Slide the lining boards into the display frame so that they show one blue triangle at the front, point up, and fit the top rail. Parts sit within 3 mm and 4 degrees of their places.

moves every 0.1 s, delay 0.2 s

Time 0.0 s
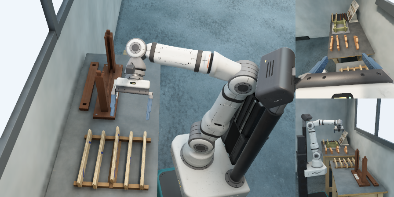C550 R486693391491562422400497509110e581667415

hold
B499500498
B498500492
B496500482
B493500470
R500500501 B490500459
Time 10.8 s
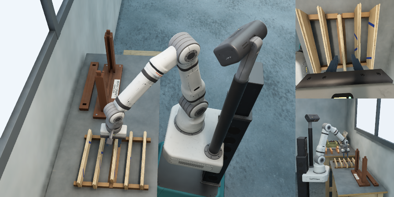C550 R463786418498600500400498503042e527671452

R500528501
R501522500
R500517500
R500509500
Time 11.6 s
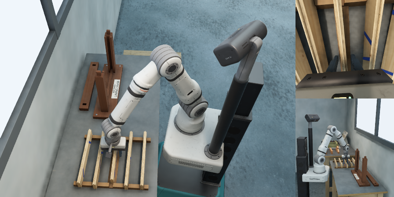C550 R463805418500600501400500503042e517676446

R500500500500500500460
R500500500500500500460
hold
hold
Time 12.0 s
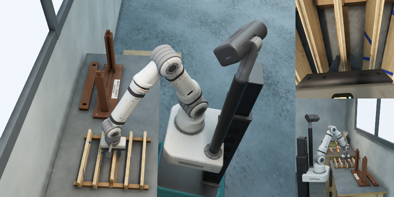C550 R463805418500600501400500503027e517676446

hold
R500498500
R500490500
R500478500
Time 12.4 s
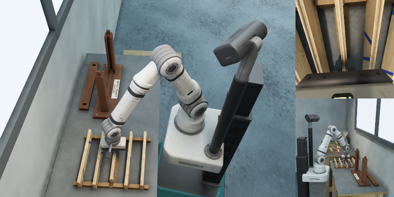C550 R463805418500600501400500503013e517676446

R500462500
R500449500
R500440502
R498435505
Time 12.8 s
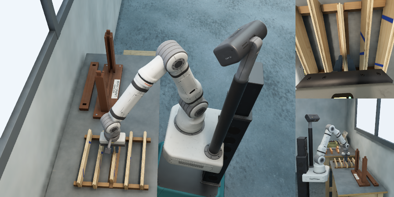C550 R463790418500600501400500503014e526672451

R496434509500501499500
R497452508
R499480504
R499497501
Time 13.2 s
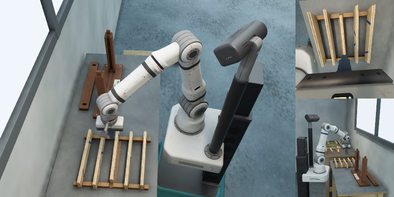C550 R462765420500600500400500503000e536668457

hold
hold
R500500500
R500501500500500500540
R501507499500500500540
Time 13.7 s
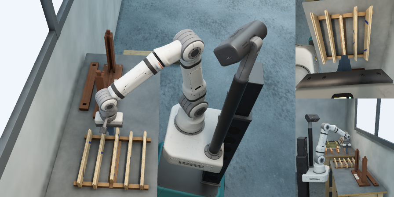C550 R462763421501600501400501503000e538668458

R501516497500500500540
R501529495500500500540
R502539494
R502544494
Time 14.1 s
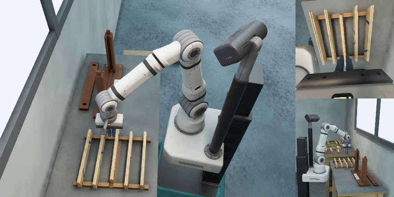C550 R462766421501600501400501503011e537668458

R502545494500499500500
R501544496
R501541499
R500534500
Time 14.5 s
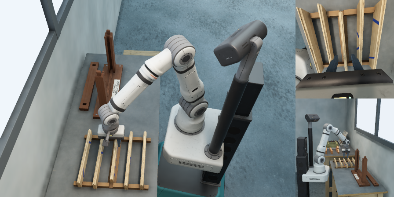C550 R463785418501600501400501503042e529671453

R500527500
R500522500
R500517500
R500509500
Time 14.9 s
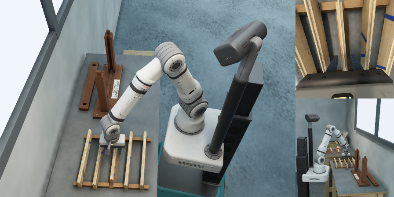C550 R463800418501600501400501503042e520675448

hold
hold
R500500500
R500500500500500500460
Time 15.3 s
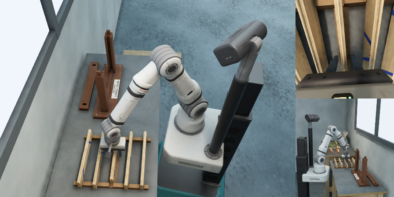C550 R463805418501600501400501503042e517676446

R500500500500500500460
R500500500500500500460
R500500500500500500467
hold
hold
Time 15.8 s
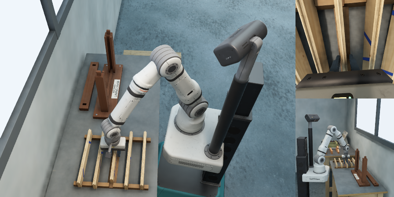C550 R463805418501600501400501503024e517676446

R500499500
R500493500
R500486500
R500481500
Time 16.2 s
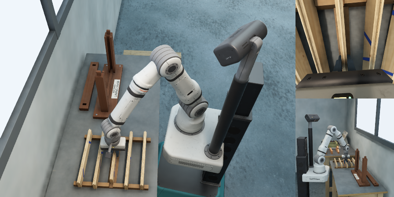C550 R463805418501600501400501503013e517676446

R500478500
R500469500
R501457501
R500445503
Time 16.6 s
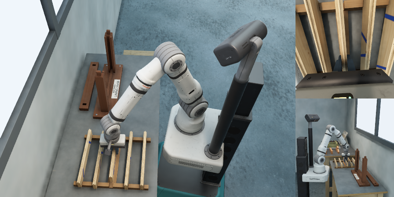C550 R463796418501600501400501503013e524673450

R498438505
R496435509500501500500
R496434512
R495435513
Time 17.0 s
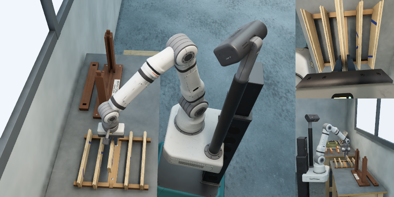C550 R463775419501600501400501503013e533669455

R494435514
R494436517500501500500
R494439522
R493446532
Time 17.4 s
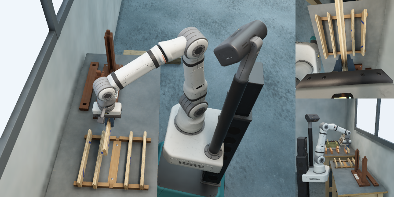C550 R461746424500600500400500503013e543666461

R492455542500500500500
R491471554
R491486562
R491496566
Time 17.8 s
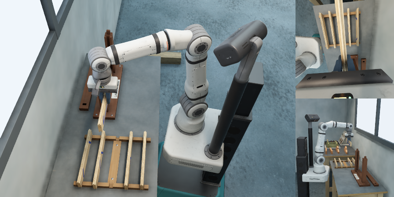C550 R458723438500600499400500504013e547666465

R492500567
R492501567
R491501567
R491501567
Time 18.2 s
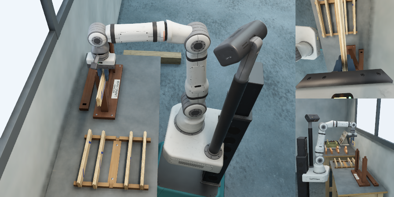C550 R454719465500600499400500504013e546666468

R492502568
R492502568500500500500
R491502567
R492505562
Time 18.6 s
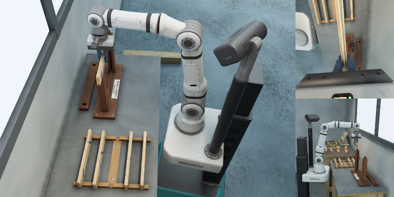C550 R450719494500600499400500504013e540667473

R494508554
R496510539
R498512524
R499509511
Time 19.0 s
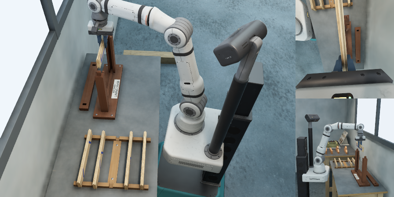C550 R447720520500600498400500505013e530670482

hold
hold
hold
hold
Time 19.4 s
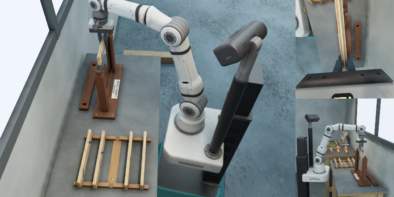C550 R446723527500600498400500504013e528671484

R499510500
R498520500
R498524500
R499523499
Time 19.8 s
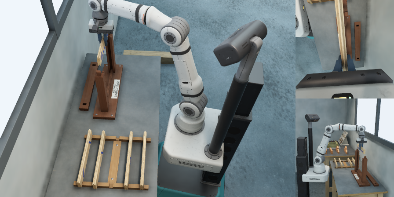C550 R446725527500600499400500504013e528671484

R500519499
R500514500
R500507501
R501502500
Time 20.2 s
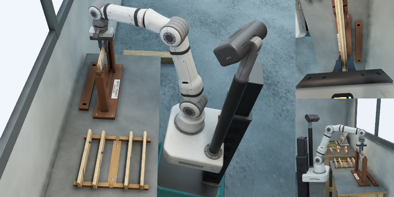C550 R446735527500600499400500504013e528671484

hold
hold
R500509500
R500520500
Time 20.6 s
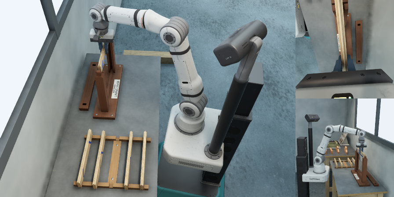C550 R446737527500600499400500504013e528671484

R500535500
R500546500
R500552500
R500553500
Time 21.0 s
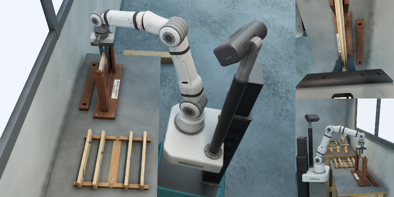C550 R446746527500600499400500504013e527672485

R500554500
R500554500
R500553500
R501550500
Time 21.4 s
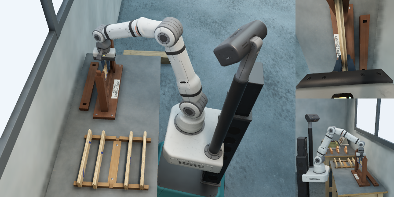C550 R446769527500600498400500504013e521674488

R501541500
R500530500500500500500
R500520500
R500513500
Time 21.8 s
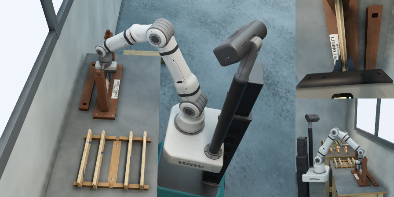C550 R446792527500600498400501504013e512680493

R500506500
hold
hold
R500503499500500500528
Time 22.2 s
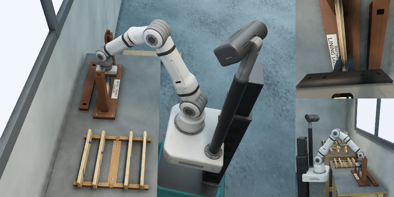C550 R446797527500600499400500504013e510681494

hold
hold
R500501500
hold
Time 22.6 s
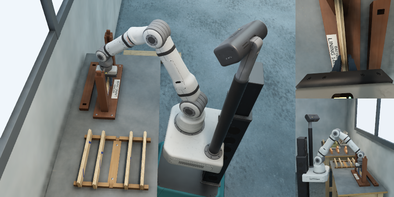C550 R445798527500600498400501504028e510681494

hold
hold
hold
R500495500
R500486500
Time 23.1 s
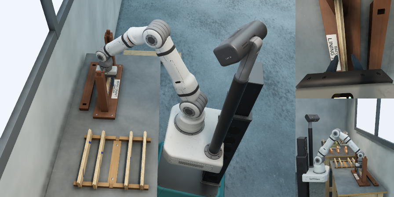C550 R446797527500600499400500504041e510681494

R501474500
R502462500
R508461500500500502500
R519468499500500504500
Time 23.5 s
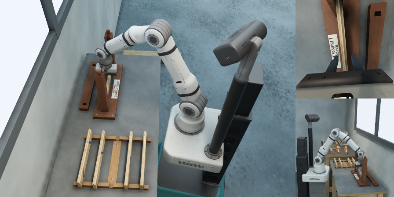C550 R446791527500600498400501504041e513679492

R533480497501500508500
R545490493503500513500
R546496483503500517500
R536498469502500519500
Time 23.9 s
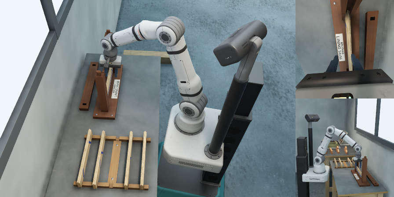C550 R454778526494600499400494504041e527672487

R521499455499500519500
R507498444496499518500
R499498437493499514500
R495499433490498510500
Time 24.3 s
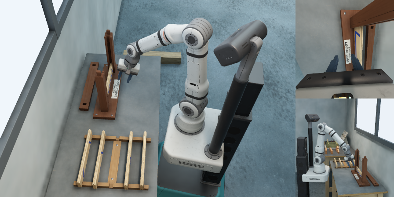C550 R469777514466594501406466504041e551665473

R495499432489497505500
R496499432489497500500
R495499432489497497500
R492500432489496496500
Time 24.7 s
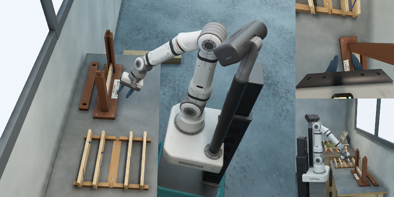C550 R468776482452587488412453508041e564665466

R486500434490496495500
R478500436491497495500
R469501441493498494500
R461502447496498493500
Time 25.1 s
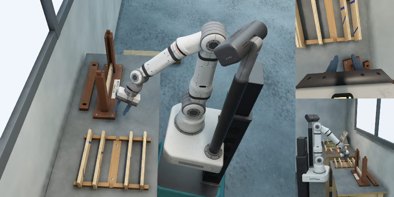C550 R465777454458587474409460510041e558665468

R456503451501498490500
R455504454506498487500
R455505456509499486500
R456507459512500486500
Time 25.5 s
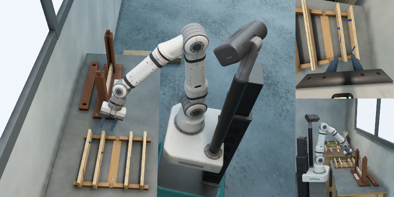C550 R451777435468590471405469509041e541667465

R462513465513500486500
R471521473513500487500
R482529483510500490500
R492536493507500493500
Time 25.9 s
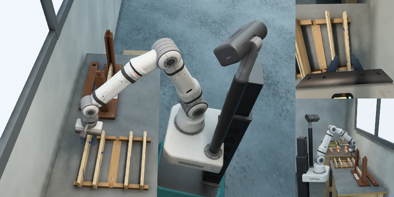C550 R431782416491599490400492505041e509680449

R499537499504500496500
R500532501502500499500
R501525500
R500519500
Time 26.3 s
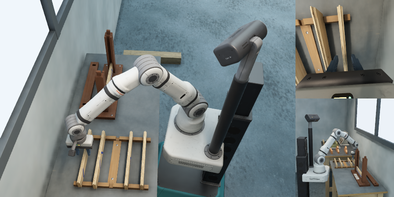C550 R428797413501600500400501504041e499689443

R500513500
hold
R501501500
hold
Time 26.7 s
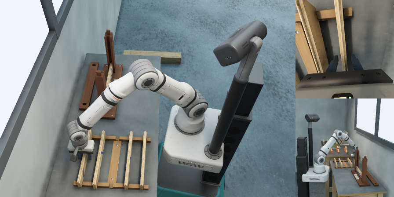C550 R428804413501600501400501504041e496691442

hold
R500499500500500500460
hold
hold
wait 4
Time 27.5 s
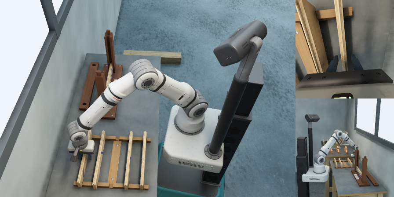C550 R428805413500600501400500504041e496691442

hold
hold
hold
hold
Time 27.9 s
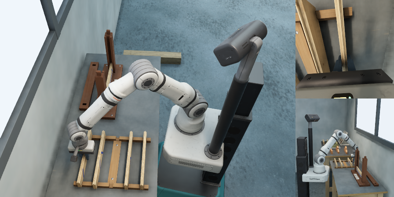C550 R428805413500600501400500504014e496691442

hold
R500495500
R500485500
R500470500
R500454500
R501443502
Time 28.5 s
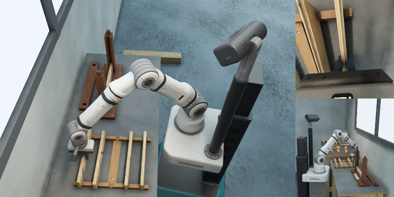C550 R428802413501600501400501504013e497690443

R502437506
R502434510
R503434515
R504435518
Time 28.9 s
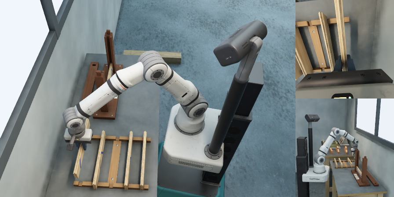C550 R428779414500600500400500504013e506682447

R504436520
R504437522
R505438524
R506442531
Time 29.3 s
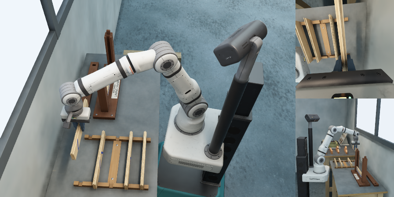C550 R429750421500600500400500504013e515676453

R507449540
R509462551
R510478559
R510490564
